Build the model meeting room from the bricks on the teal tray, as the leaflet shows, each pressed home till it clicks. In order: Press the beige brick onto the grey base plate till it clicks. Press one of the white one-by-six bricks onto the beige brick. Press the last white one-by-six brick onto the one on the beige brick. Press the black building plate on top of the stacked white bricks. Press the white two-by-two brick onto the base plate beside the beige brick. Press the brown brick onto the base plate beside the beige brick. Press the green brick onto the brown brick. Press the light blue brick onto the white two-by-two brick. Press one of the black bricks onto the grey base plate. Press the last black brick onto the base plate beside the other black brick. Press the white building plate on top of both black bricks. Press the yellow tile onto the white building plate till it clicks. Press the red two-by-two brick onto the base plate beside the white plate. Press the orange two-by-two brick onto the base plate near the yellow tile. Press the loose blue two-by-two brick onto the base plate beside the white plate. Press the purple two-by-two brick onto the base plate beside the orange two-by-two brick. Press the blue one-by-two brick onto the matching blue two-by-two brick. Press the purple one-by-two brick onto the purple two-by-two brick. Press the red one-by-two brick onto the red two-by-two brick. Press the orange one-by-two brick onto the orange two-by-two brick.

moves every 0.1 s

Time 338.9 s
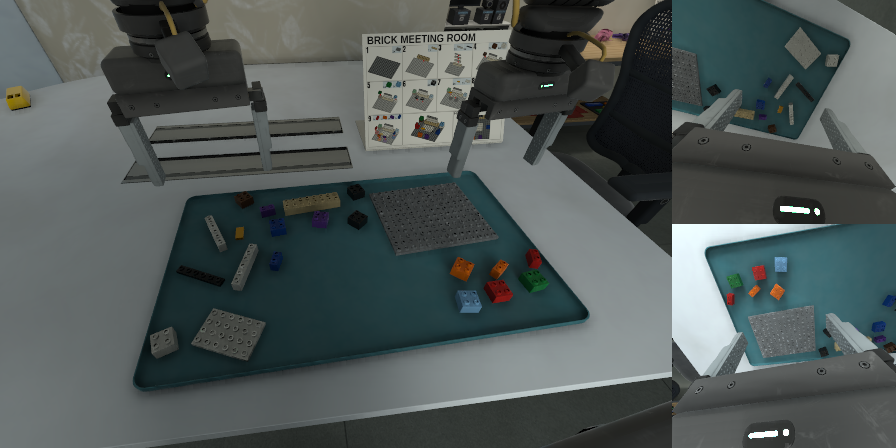C544 R554560339500600500403500475110e603484299 L464553325500600500403500475110e433469261

hold
R500498500 L500498500
R500492500e500492500 L500492500e500492500
R500484500e500483500 L500484500e500483500
R500476499e500476500 L500476499e500476499
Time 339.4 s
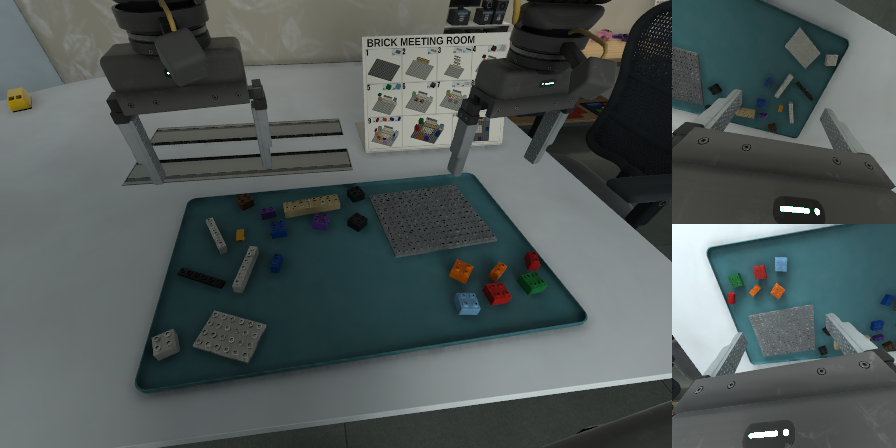C544 R554560339500600500403500475110e603483298 L464552325500600500403500475110e433469261

R500471499e499474498 L499471499e501475498
R499471499e499475498 L499472499e501476498
R499476500e499477499 L500476500e500478500
R500478500e500478500 L500478500e500479500
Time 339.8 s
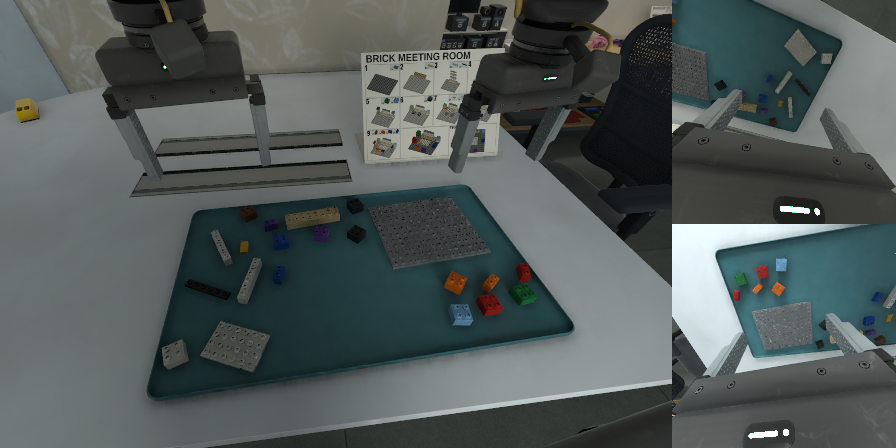C544 R553558339500600500403500475110e603483298 L464551325500600500403500475110e434469261

R500480501e500479500 L500479501e500479501
R500479500e500479500 L500479500e500478500
R500478500e500478500 L500479499e500478500
R500479499e501479501 L500480499e499478501
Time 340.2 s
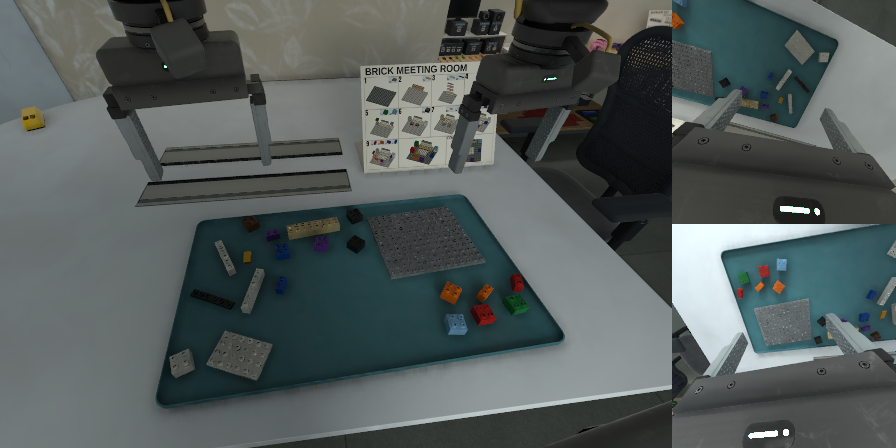C544 R554558338500600500403500475110e603483298 L464551324500600500403500475110e434469260

R500485499e502482503 L500485499e498480503
L500493500
hold
R500501501
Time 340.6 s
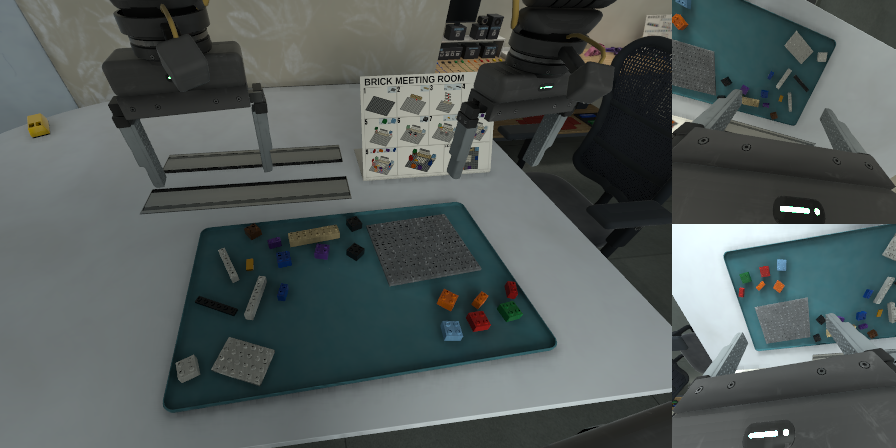C544 R554560339500600500403500475110e604484299 L464553325500600500403500475110e433470262

hold
hold
hold
R501499499
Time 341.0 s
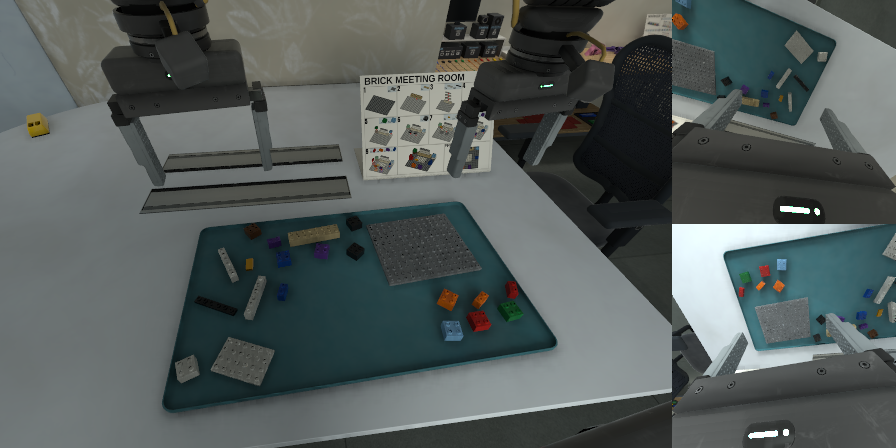C544 R554560339500600500403500475110e603484299 L464552325500600500403500475110e433469261

R505498501501501501500
R512497504501501502500
R522495506502502504500e520504486
R531494506503503506500e528506480
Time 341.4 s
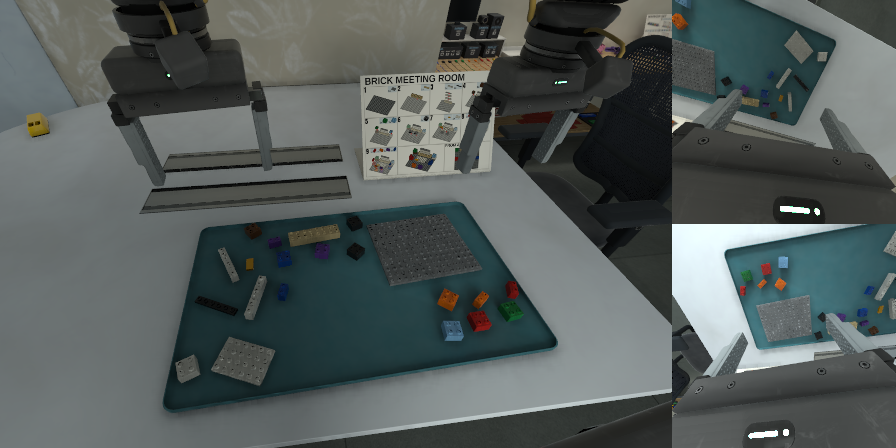C544 R558559340497600501403498476110e608485296 L464553324500600500403500475110e434469261

R538494506504504509500e536511475
R544496505504503510500e541517473
R548501505505503511500e545524470
R549507503505502513500e547531469 L500500500
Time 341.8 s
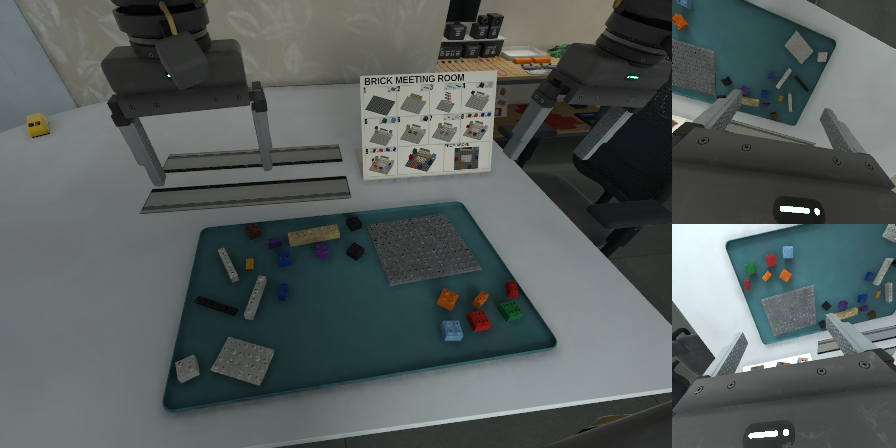C544 R575558342484598508403485480110e624491285 L464553325500600500403500475110e433469262

R548514502505501515500e547540470
R543522501505499516500e545548474
R535530501505497517500e541556480
R525537502505495517500e536562486
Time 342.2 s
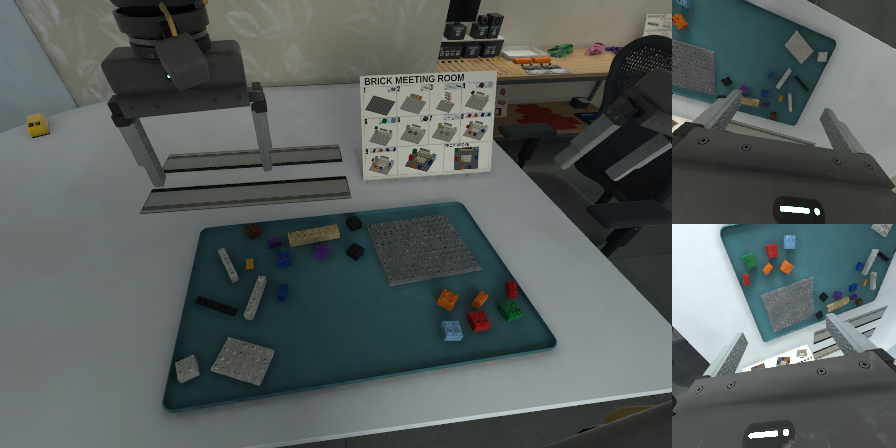C544 R592566343462591514409465478110e642510275 L464553325500600500403500475110e433469262

R513542503505492517500e529566494
R499545505505489517500e521566502
R486545508506487516500e513564510
R475543509506486514500e506560517
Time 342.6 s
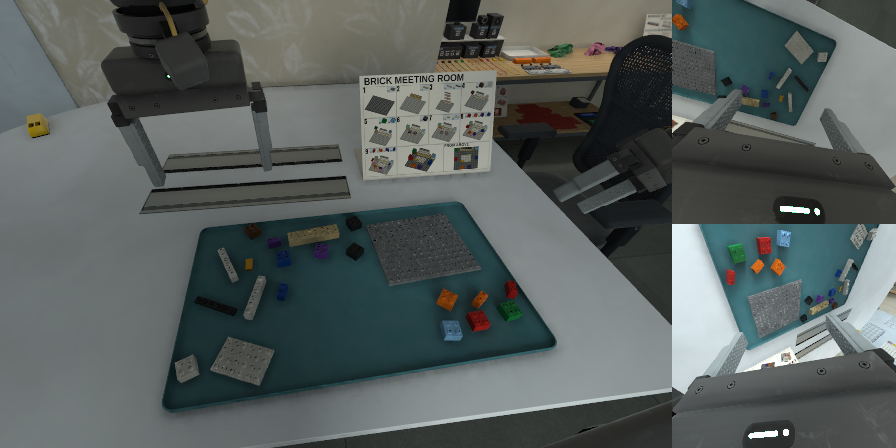C544 R593583345439578513424447463110e651537275 L464553325500600500403500475110e433469262

R467539509506485513500e499556524
R461533509506484511500e494549527
R459528509507485509500
R460521508507486508500
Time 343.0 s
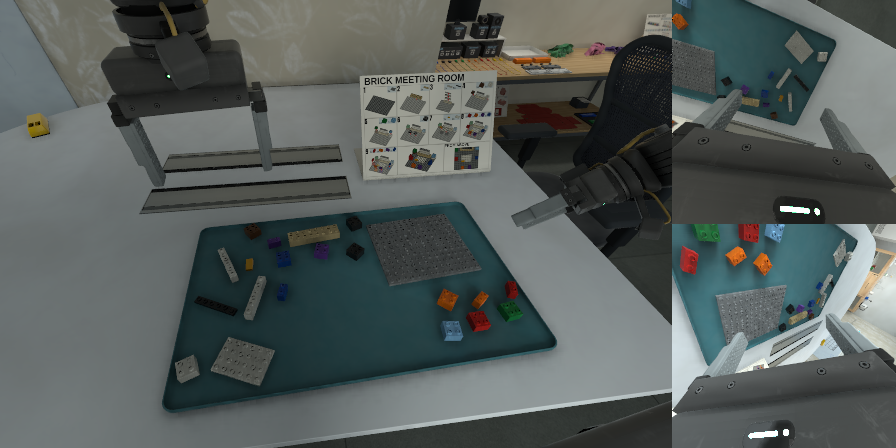C544 R579597348425566505443440443110e649557285 L464553325500600500403500475110e433469261

R464517505506487506500e487527524
R470511504505489505500e488519521
R476508503504492503500e490512515
R484505501502495502500e493508510
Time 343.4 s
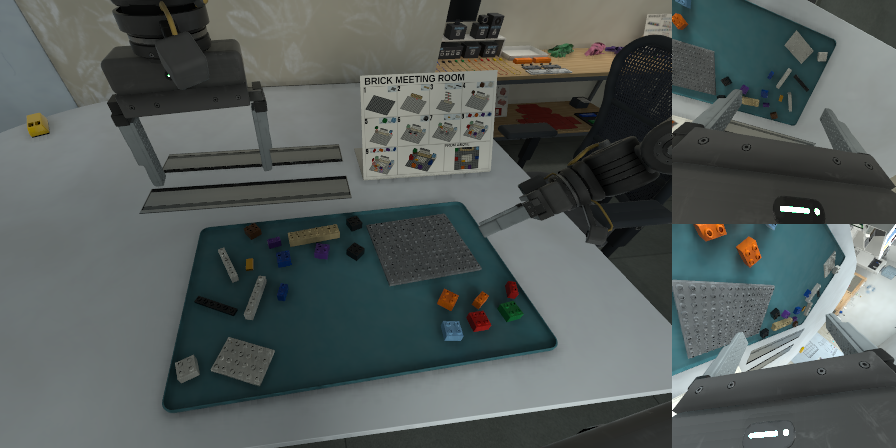C544 R567603350420560497458441431110e645566294 L464553325500600500403500475110e433469261

R492502500e497503505
Re499501502
hold
hold
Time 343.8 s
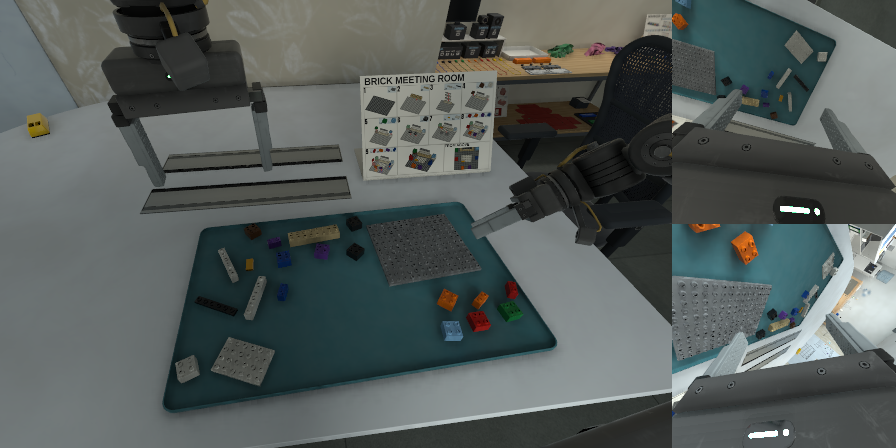C544 R564604351420560496460441430110e644567295 L464553325500600500403500475110e433469262

hold
hold
R498500501501499500500
R493502501502497501500
R485504501503494502500e493506511
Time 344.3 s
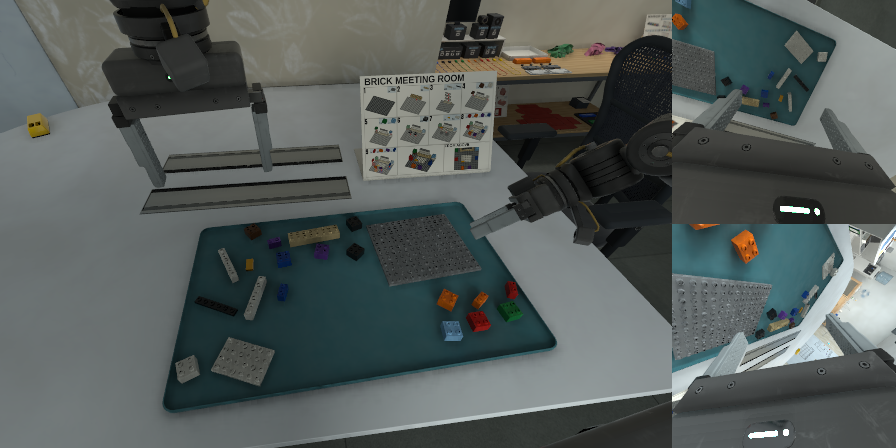C544 R563604351420560495461442428110e643568296 L464553325500600500403500475110e433470262

R476506501504491502500e489506517
R466507502505488503500e483509523
R458508502507486503500e478510529
R450508501510482503500e472508535
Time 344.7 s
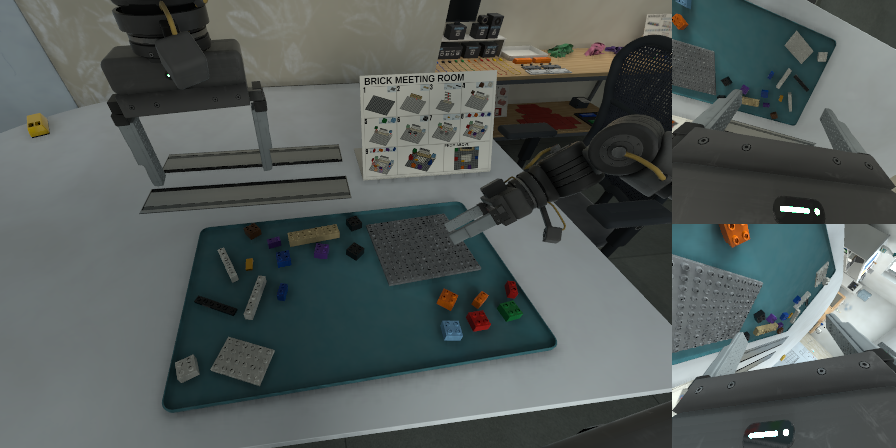C544 R551606351419557487475446420110e637571305 L464552325500600500403500475110e433469261

R445507500512479502500e466502540
R441505497513477501500e460497544
R439504495515475500500e454491545
R439503492518472498500e448484545
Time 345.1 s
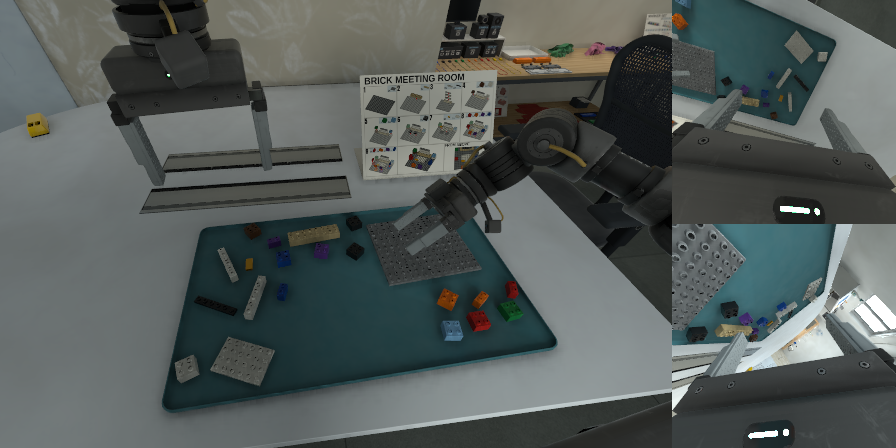C544 R528609351424559472504461408110e621570322 L464552325500600500403500475110e433469261

R441502491520470496500e443472544
R447501491521470494500e441464539
R456501494522470493500e441455531
R464500497523470491500e438449524
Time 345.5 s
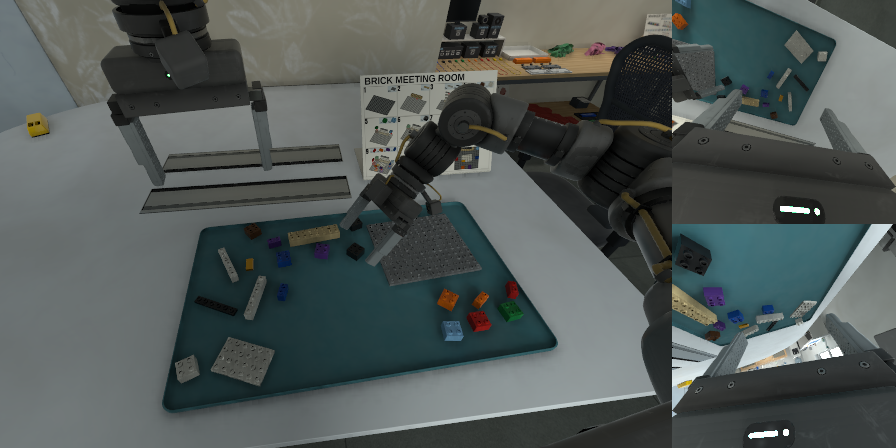C544 R507610347443573463542486410110e598557337 L464553325500600500403500475110e433469261

R474499502523471488500e440445518
R483497506523474487500e443445509
R490495512523476486500e448443501
R497493516521478486500e453447495
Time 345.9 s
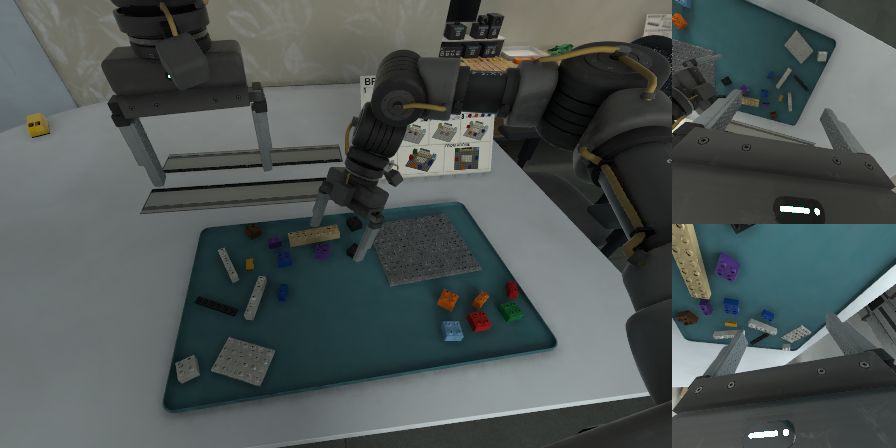C544 R499609350470591472572502431110e575535342 L464553325500600500403500475110e433469261

R502489519520480486500e457452491
R505487520518483487500e463457488
R507486519515487488500e469464487
R507487516512490490500e476472488
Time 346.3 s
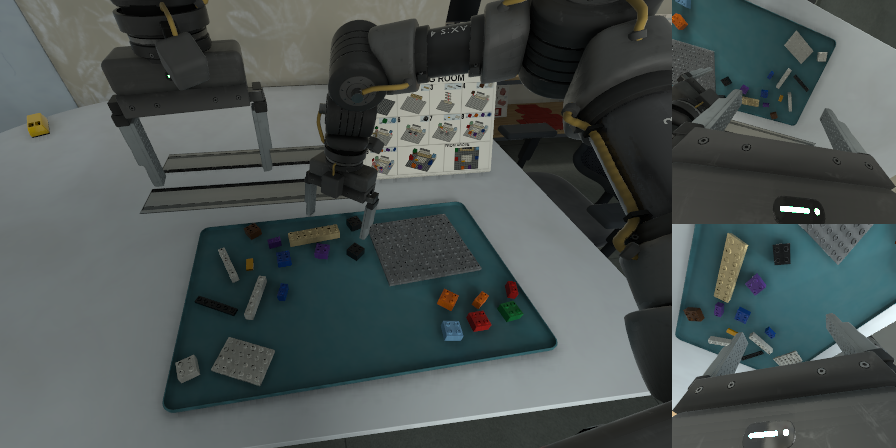C544 R500605358492599491587502451110e560518338 L464553325500600500403500475110e433469262

R506489513509493493500e483480490
R504493509505496496500e489487493
R502497504502499498500e495495497
R501499501501500499500
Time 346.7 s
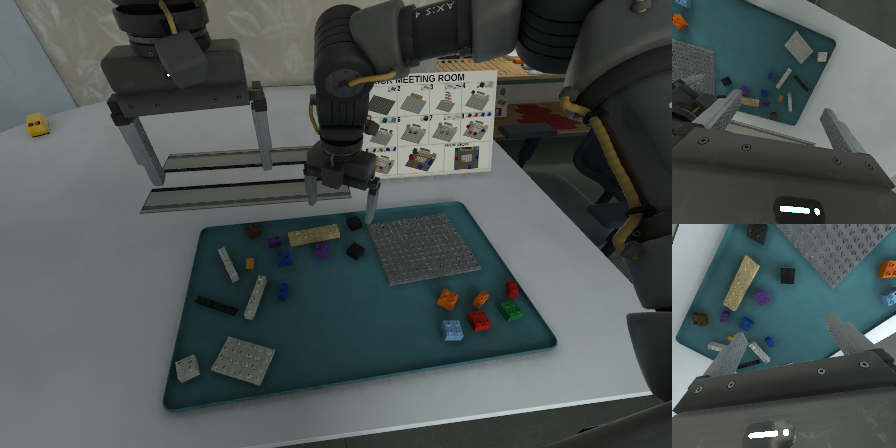C544 R502601362500600500590500457110e555511335 L464552325500600500403500475110e433469261

hold
hold
R497504503500504500460
R494510507500508500460
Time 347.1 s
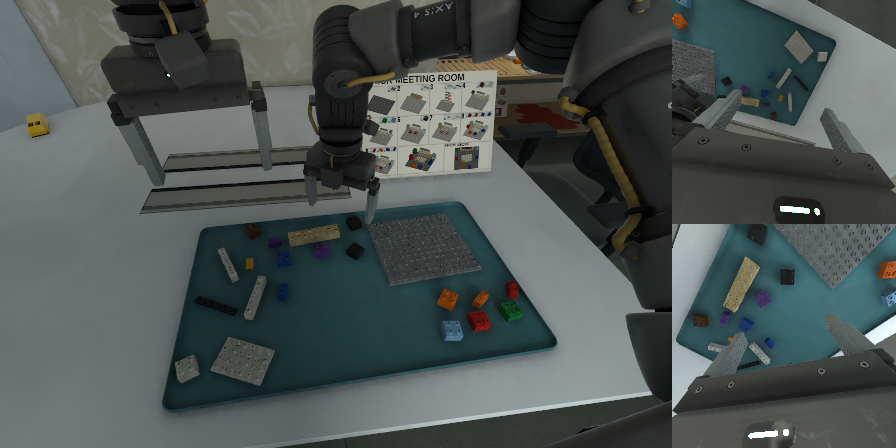C544 R501602362500600500590500456110e554512335 L464552325500600500403500475110e433469261

R491517513500514500460
R488521517500518500460
R487523519500520500466
R487524519500520500500
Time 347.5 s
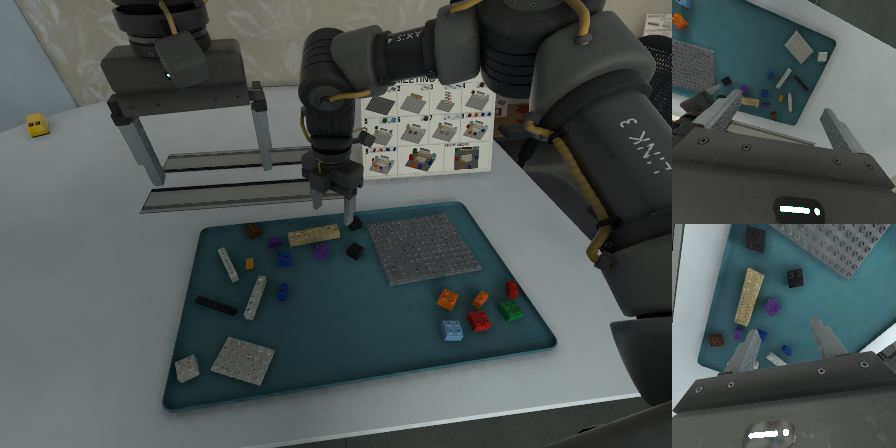C544 R497609368500600500577499436066e548520338 L464552325500600500403500475110e433469261

R487524518501520500500
R487524518501520500500
R487523518501520500500
R487523519500521501500
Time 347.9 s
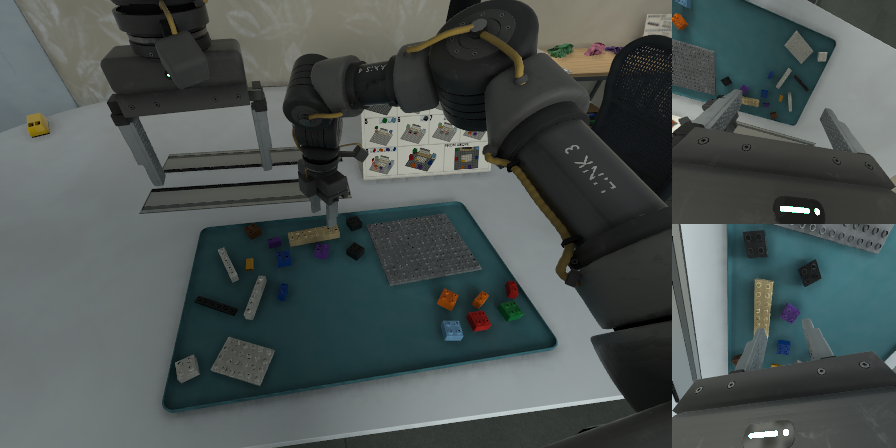C544 R492619376500600500556499417050e539530339 L464552325500600500403500475110e433469261

R487523519500520501500
R488523519501520500500
R489520515501516500500
R491515511501512500500
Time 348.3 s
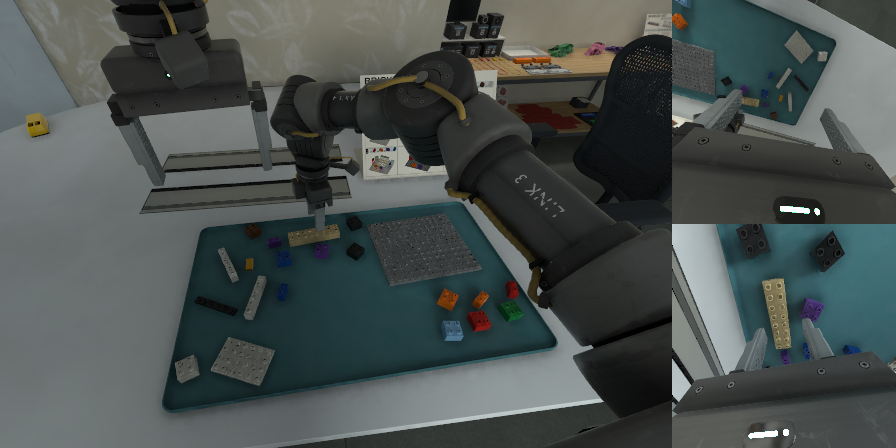C544 R487628382500600500533500405050e528541338 L464552324500600500403500475110e433469261

R494509507501508500500
R497505504501505500500
hold
hold
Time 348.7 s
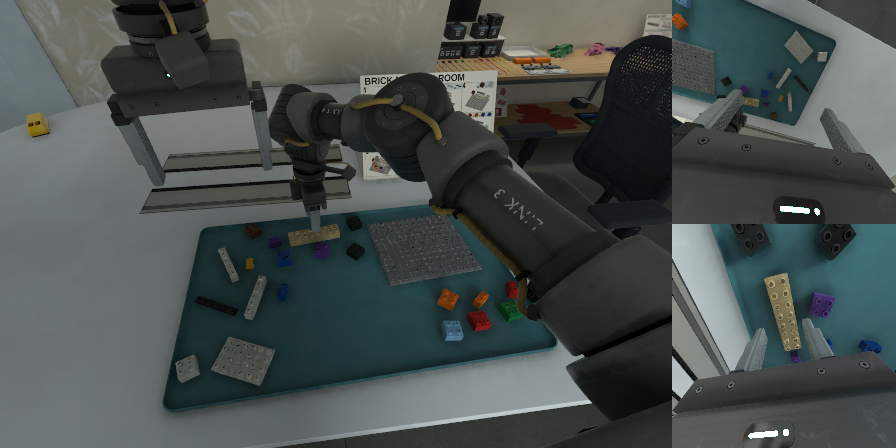C544 R486631385500600500525500403050e524546337 L464552325500600500403500475110e433469261

R500500500500500500500
hold
hold
R500508499500500500497
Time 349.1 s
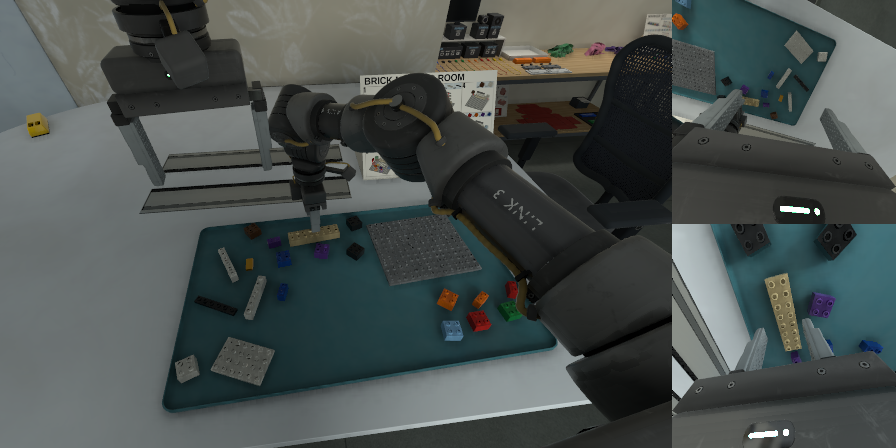C544 R486631385500600500525500403050e524546337 L464552325500600500403500475110e433469261

R500517499
R501523499
R500522500
R500518499
